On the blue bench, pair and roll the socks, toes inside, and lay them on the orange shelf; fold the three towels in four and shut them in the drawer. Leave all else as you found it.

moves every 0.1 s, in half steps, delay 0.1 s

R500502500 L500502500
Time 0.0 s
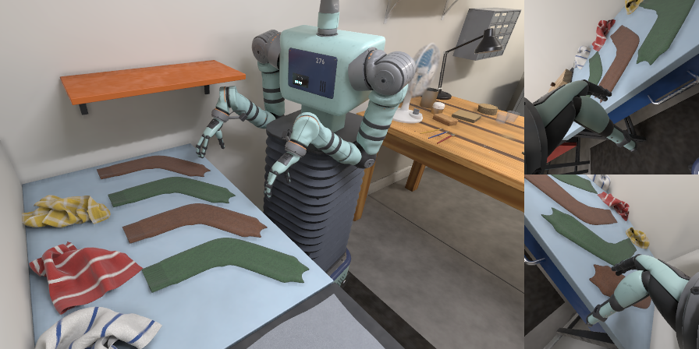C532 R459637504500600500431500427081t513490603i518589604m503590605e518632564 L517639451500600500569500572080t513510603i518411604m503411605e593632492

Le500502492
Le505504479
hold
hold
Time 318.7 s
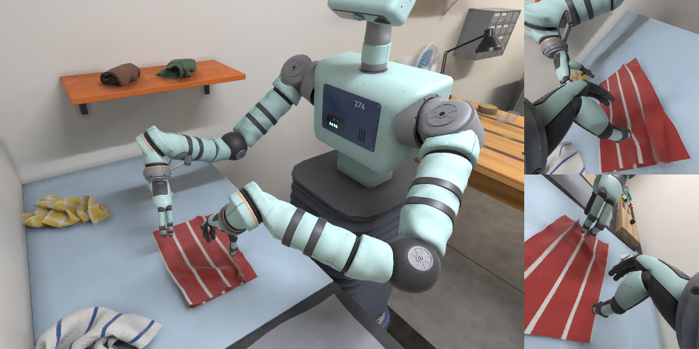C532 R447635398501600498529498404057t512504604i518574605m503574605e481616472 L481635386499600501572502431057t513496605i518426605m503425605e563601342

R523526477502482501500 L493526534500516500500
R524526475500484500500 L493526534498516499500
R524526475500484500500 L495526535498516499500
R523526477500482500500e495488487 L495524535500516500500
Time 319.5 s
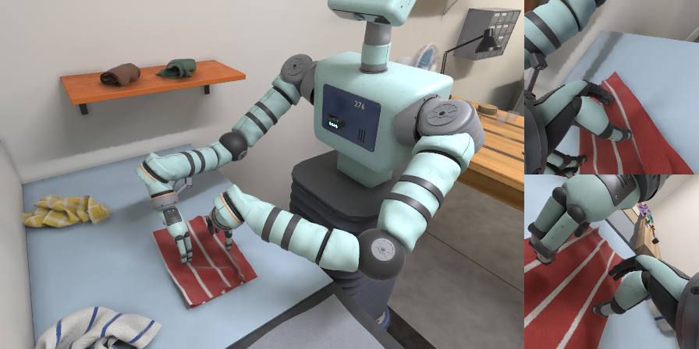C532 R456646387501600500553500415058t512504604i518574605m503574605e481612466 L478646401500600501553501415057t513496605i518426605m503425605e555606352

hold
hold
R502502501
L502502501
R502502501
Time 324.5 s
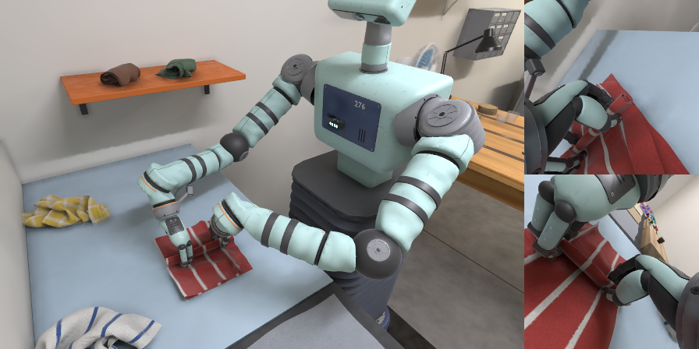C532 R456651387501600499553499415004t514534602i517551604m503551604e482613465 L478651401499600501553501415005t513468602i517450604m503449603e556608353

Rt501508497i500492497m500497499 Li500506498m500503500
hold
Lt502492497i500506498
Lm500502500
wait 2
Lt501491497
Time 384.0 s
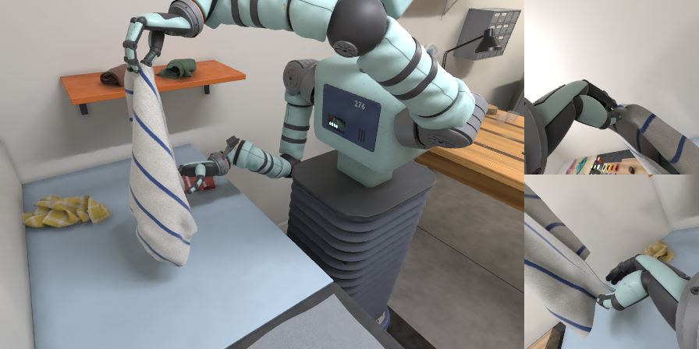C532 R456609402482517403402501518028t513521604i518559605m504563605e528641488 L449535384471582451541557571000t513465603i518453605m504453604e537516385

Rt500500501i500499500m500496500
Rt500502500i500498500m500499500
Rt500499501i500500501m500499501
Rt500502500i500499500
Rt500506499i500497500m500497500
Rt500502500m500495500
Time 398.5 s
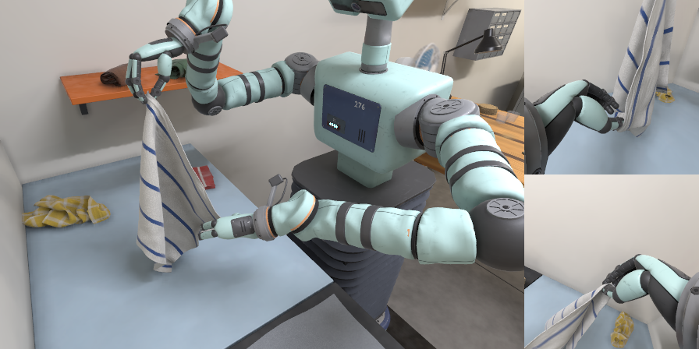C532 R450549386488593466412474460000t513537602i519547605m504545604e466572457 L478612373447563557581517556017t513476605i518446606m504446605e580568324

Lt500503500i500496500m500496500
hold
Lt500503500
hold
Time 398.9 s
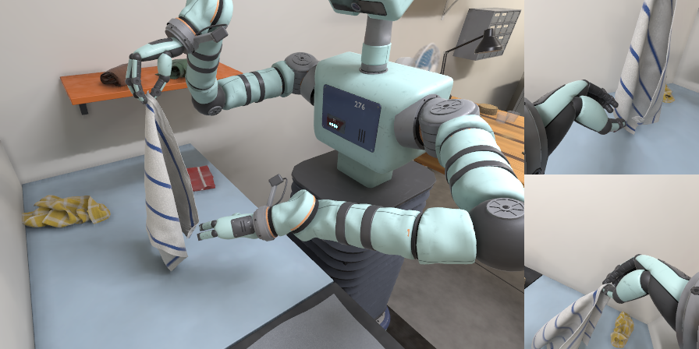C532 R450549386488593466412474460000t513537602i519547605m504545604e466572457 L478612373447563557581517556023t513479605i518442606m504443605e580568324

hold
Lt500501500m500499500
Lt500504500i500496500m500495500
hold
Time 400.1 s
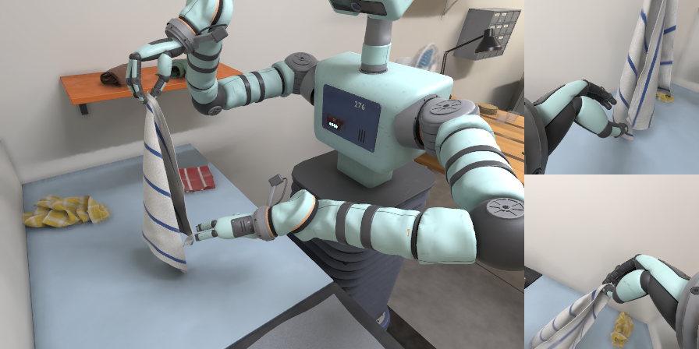C532 R450549386488593466412474460000t513537602i519547605m504545604e466572457 L478612373447563557581517556040t512487604i518434606m504434605e580568324

hold
Li500499500m500499500
Lt500504500i500495500m500496500
Lm500496500
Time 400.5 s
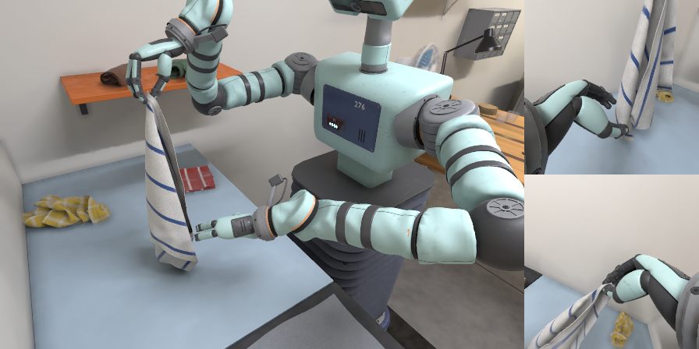C532 R450549386488593466412474460000t513537602i519547605m504545604e466572457 L478612373447563557581517556043t512489604i518433606m504433605e580568324

hold
L502500501502500501500
L513498495506500502500
L529494486512498504500e543520493
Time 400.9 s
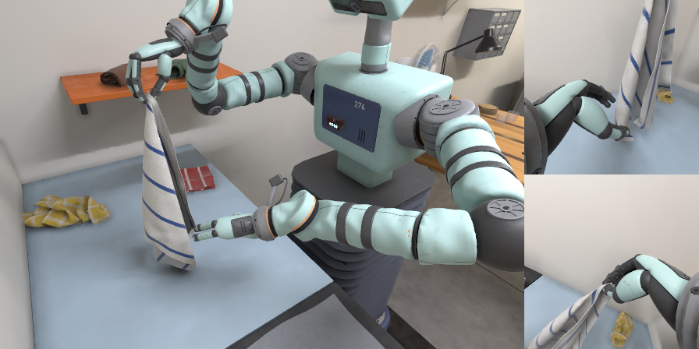C532 R450549386488593466412474460000t513537602i519547605m504545604e466572457 L480612372447561559581516557049t512492604i518429606m503430605e582569324

L539492483517496507500e556526492
L541492482517496507500e559526495
R502502501500502500500 L539492483515498506500e557528498
R501500503 L536492483515498506500e558526501
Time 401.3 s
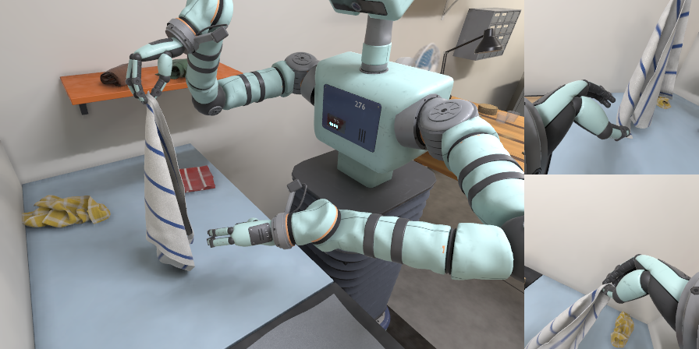C532 R451549386488593466412474460000t513537602i519547605m504545604e466572457 L487610368443552564579513560049t512492604i518429606m503430605e595574323

L536492483517496507500e558526504
L536492483517496507500e554522506
L527496489511498505500
hold
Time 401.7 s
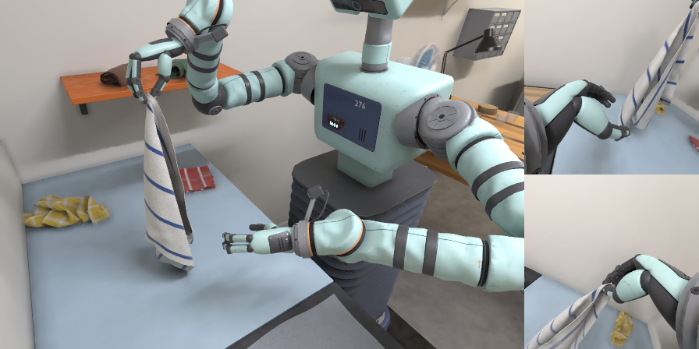C532 R451549386488593466412474460000t513537602i519547605m504545604e467572457 L494607364439542567577509563049t512492604i518429606m504430605e606579324

hold
hold
hold
hold
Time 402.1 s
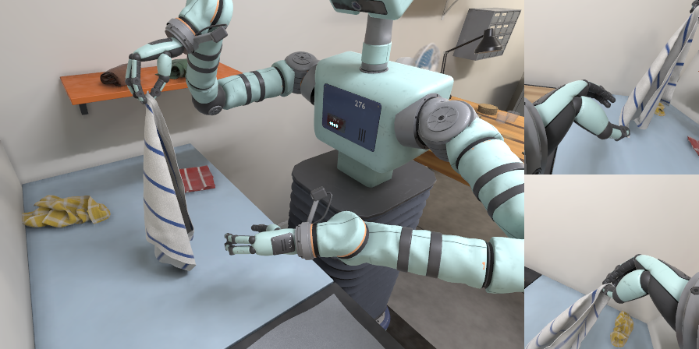C532 R450549386488593466412474460000t513537602i519547605m504545604e467572457 L494608364439542567577509564049t512492604i518429606m504430605e606579324

hold
hold
hold
hold
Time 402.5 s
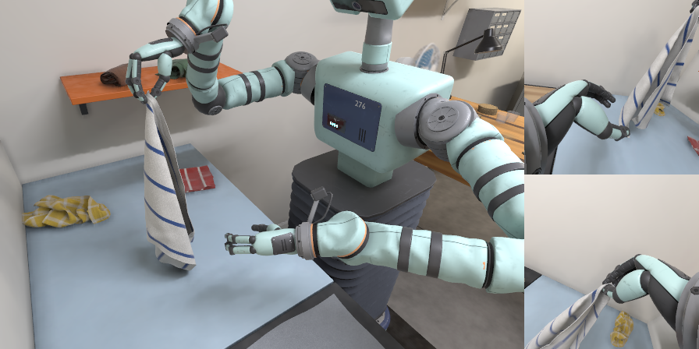C532 R450549386488593466412474460000t513537602i519547605m504545604e467572457 L494608364439542567577509564049t512492604i518429606m504430605e606579324

hold
hold
hold
hold
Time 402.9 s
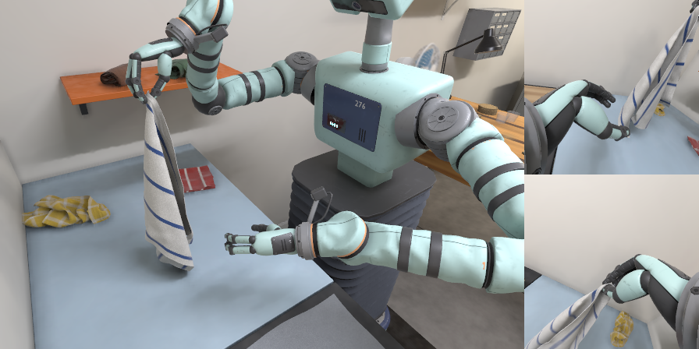C532 R450549386488593466412474460000t513537602i519547605m504545604e467572457 L494608364439542567577509564049t512492604i518429606m504430605e606579324

hold
R510504510502498501500
R520504514504498505500
R523504516505498506500
R525506517507498505500e491490513
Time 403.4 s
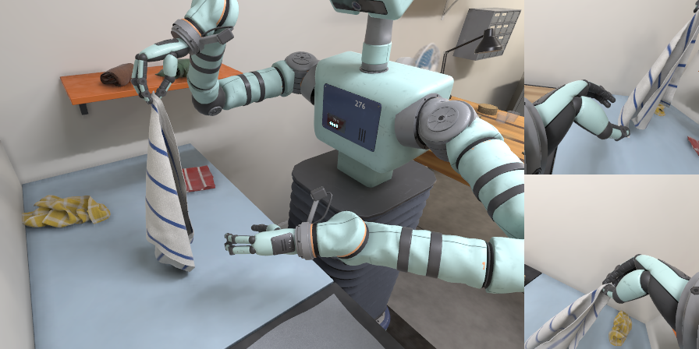C532 R454549388486594468413473459000t513537602i519547605m504545604e466572457 L494608364439542567577509564049t512492604i518429606m504430605e606579324

R525506517507498505500e486482520
R522504518505498506500e486480520
R522504518504498505500e488478521
R523504516505498503500e488474521
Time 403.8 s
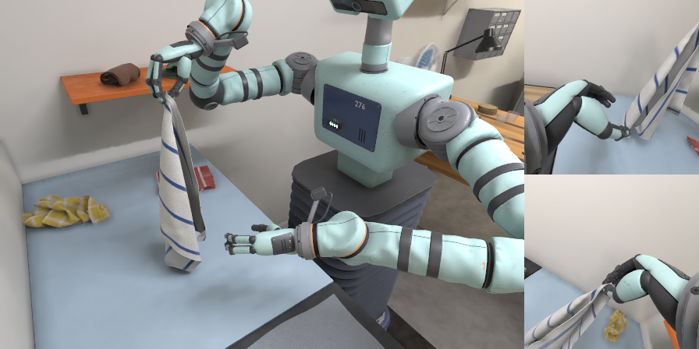C532 R459550392481594472415470456000t513537602i519547605m504545604e463569462 L494607364439542567577509564049t512492604i518429606m504430605e606579324

R525504517507498505500e489470519
R525506517507500505500e489470524
R523504516505498503500e491468520
R520504516505498503500e493472517
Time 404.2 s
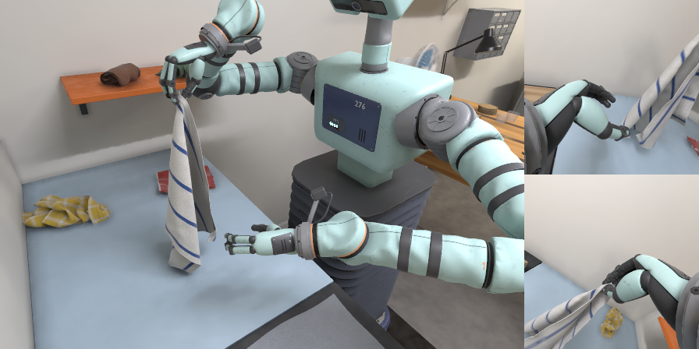C532 R464551395478595476417469454000t513537602i519547605m504545604e461562467 L494607364439542567577509564049t512492604i518429606m504430605e606579324

R514504512e495480514
hold
hold
hold
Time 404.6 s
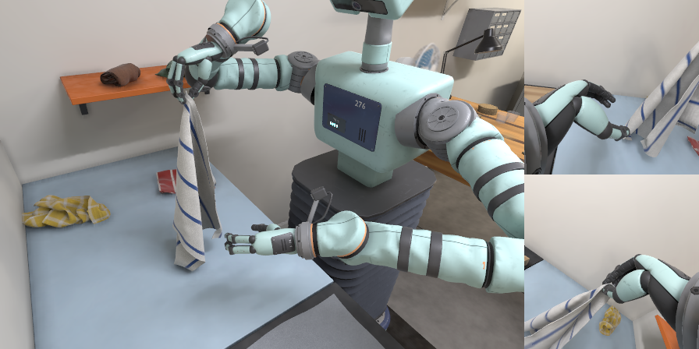C532 R465552396478595477417469453000t513537602i519547605m504545604e460559469 L494608364439542567577509564049t512492604i518429606m504430605e606579324

hold
hold
hold
hold
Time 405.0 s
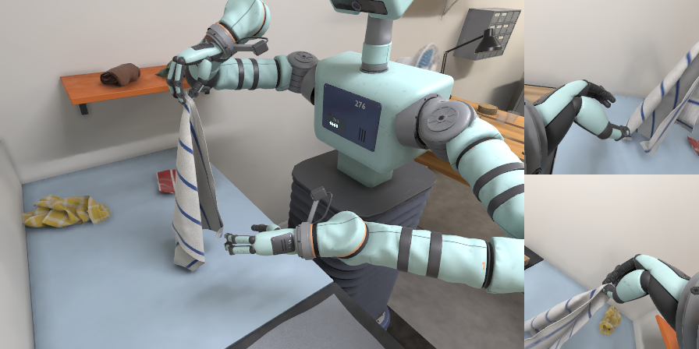C532 R465552396478595477417469453000t513537602i519547605m504545604e460559469 L494608364439542567577509564049t512492604i518429606m504430605e606579324

R501502503
hold
hold
hold
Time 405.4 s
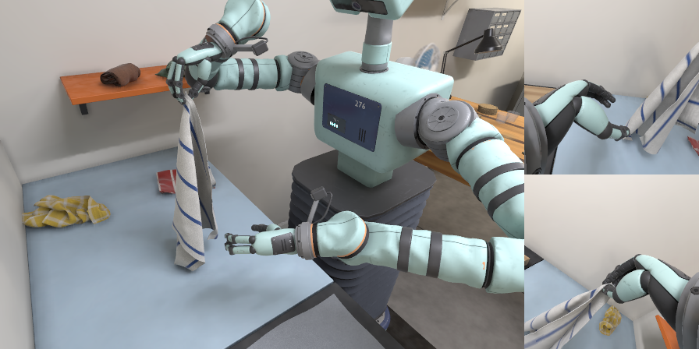C532 R465552396478595477417469453000t513537602i519547605m504545604e460560469 L494608364439542567577509564049t512492604i518429606m504430605e606579324

hold
hold
hold
hold
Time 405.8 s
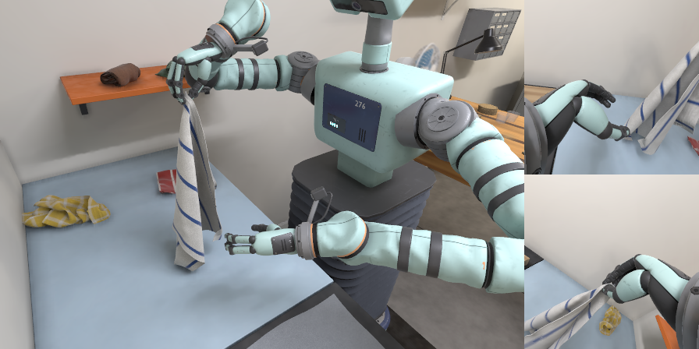C532 R465552396478595477417469453000t513537602i519547605m504545604e460560469 L494608364439542567577509564049t512492604i518429606m504430605e606579324

hold
hold
hold
hold
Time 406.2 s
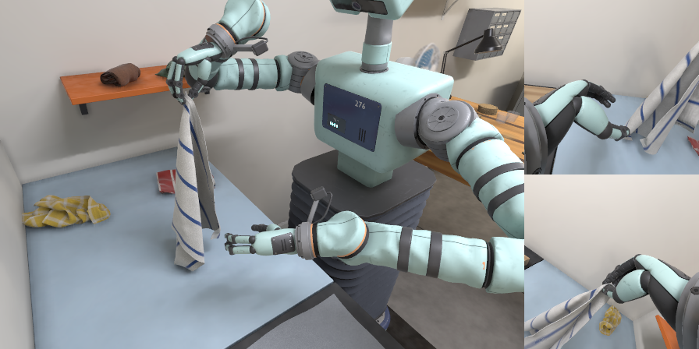C532 R465552396478595477417469453000t513537602i519547605m504545604e460560469 L494608364439542567577509564049t512492604i518429606m504430605e606579324

hold
hold
L493516514504502501500t501499500i500499500
L486530527511504502500t501498500i500502500m500502500
L483532532511506502500t501496500i500501500m500501500
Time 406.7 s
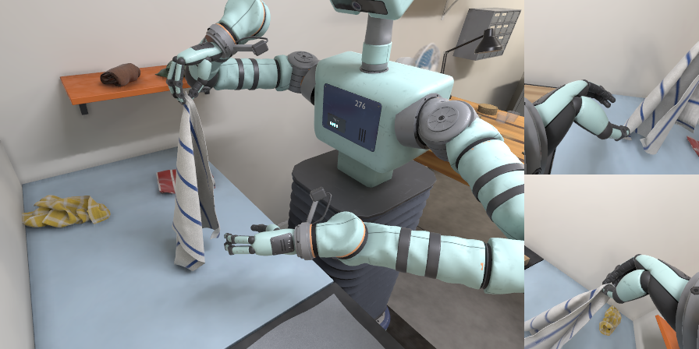C532 R465552396478595477417469453000t513537602i519547605m504545604e460560469 L493610366440540569577508563049t512491604i518429606m504430605e604584325

L481532531511506502500t500492500i499504500m500502500
L484534530511504502500t500499500i500502500
L484532530511504502500t500497500i500502500m500502500
L484532530511504502500t500502500i500502500m500502500
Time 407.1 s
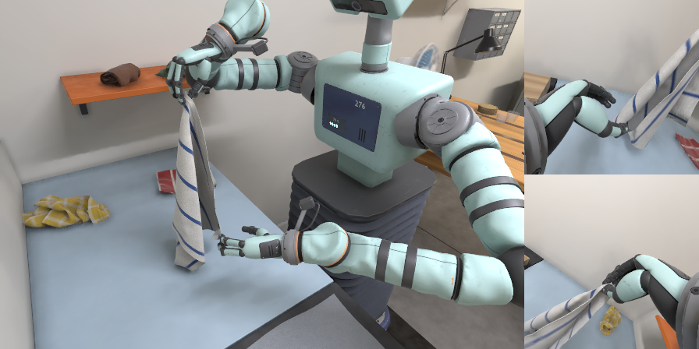C532 R465552396478595477417469453000t513537602i519547605m504545604e460560469 L489617373442533575580504560042t513487605i518432606m504432605e600595328

L484534530511504502500t500501500m500503500
L484534530511506502500t500497500i500503500m500501500
L484532530509504501500t500499500i500501500m500501500
L482522529504502501500t499500500
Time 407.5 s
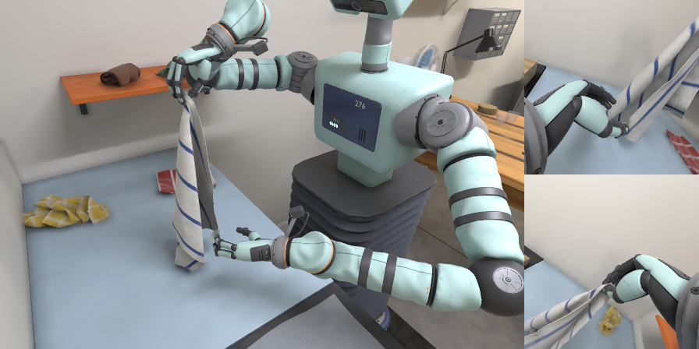C532 R465552396478595477417469453000t513537602i519547605m504545604e460560469 L485624379445525579582500557039t513486605i518434606m504434605e596605334

L482512529t500501500
L484508528t500501500
L484508527
L482508529
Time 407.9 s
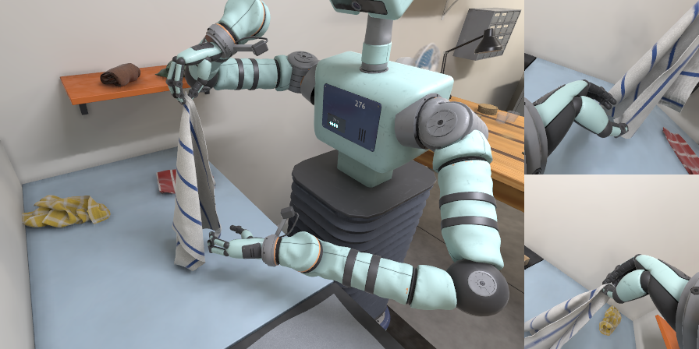C532 R465552396478595477417469453000t513537602i519547605m504545604e460560469 L481626386445524580582500557039t513487605i518434606m504434605e591609337

L484510527
L484510527e475510512
L485508526e476508510
L491506516e485506507
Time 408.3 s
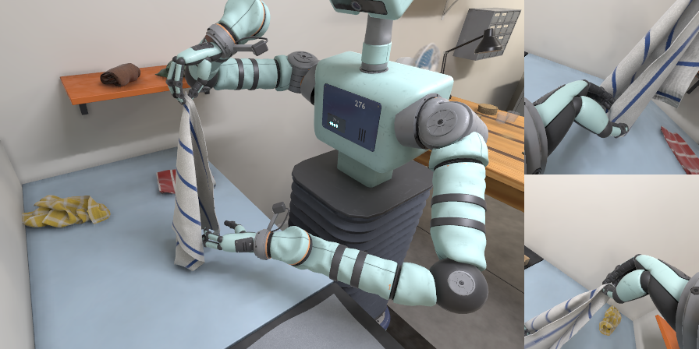C532 R465552396478595477417469453000t513537602i519547605m504545604e460560469 L477628392445524580582500557040t513487605i518434606m504434605e586612340

L498502506e494502501
Le498498499
Lt500497500i500503500m500503500
Lt500496500m500502500
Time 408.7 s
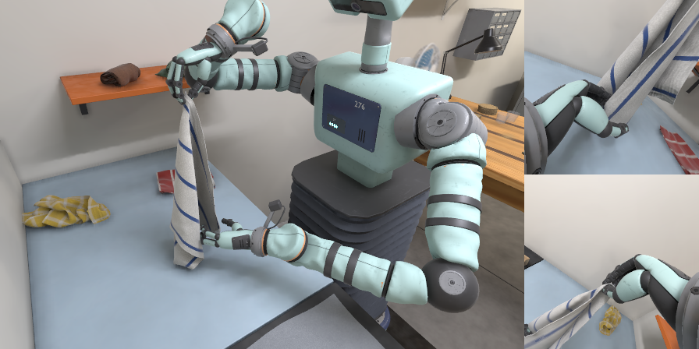C532 R465552396478595477417469453000t513537602i519547605m504545604e460559469 L476628393445524580582500557040t513487605i518434606m504434605e585612340

Lt500498500m500502500
Lt500497499i500503499m500502499
Lt500498500i500503500m500503500
Lt500498500i500503500m500501500
Lt500494499i500505499m500501500
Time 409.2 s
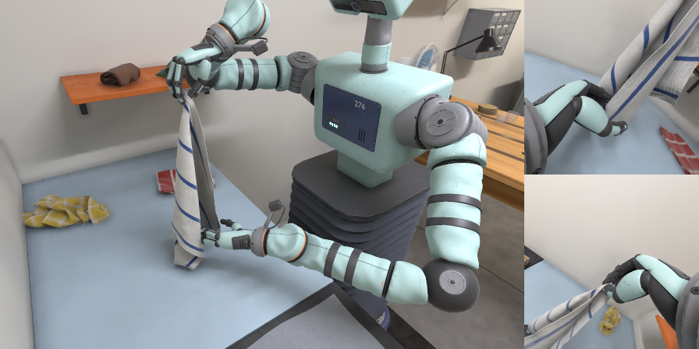C532 R465552396478595477417469453000t513537602i519547605m504545604e460560469 L476629393445524580582500557031t513482604i518439605m504438605e585612340

Lt500499500i500501500
Lt500496499i500503499m500502499
Lt500501500i500501500m500502500
Li500501500m500500501
Lt500496500i500502500m500501500
Lt500500501i500500501m500502500
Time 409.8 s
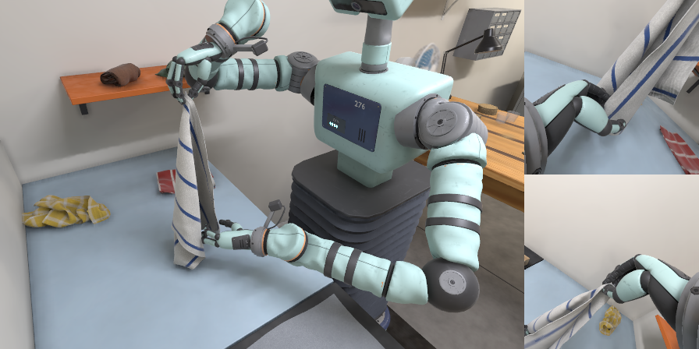C532 R465552396478595477417469453000t513537602i519547605m504545604e460560469 L476629393445524580582500557026t513480604i518443605m504439605e585612340

Lt500499500i500501500m500501500
Lt500495499i500504499m500503499
Lt499500500i500501500m499500500
Lt500497500i500503500m500501500
